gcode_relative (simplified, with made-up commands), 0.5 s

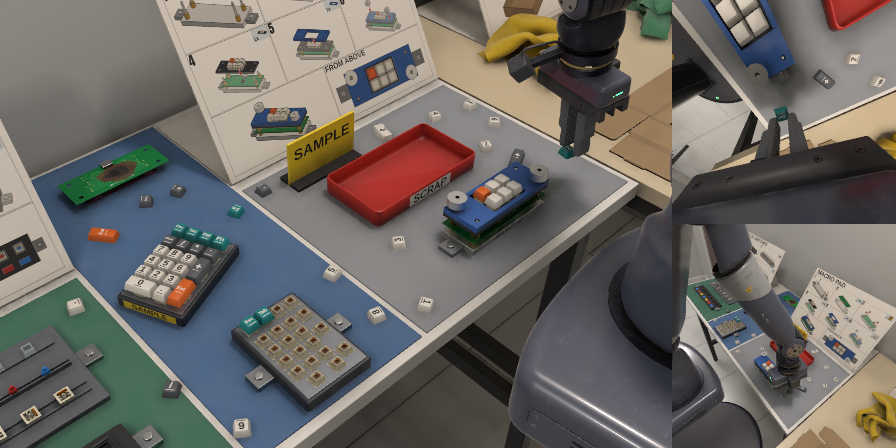R 306 -240 879, -4 -12 -99, 95 -33 0, 14. Base. Camera -10 604 1477, 49 -57 -66, -76 -65 0

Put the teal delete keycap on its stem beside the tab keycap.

G91 G1 X42.9 Y131.9 Z18.3 A0.2 B0.1 C31.4 S10.5
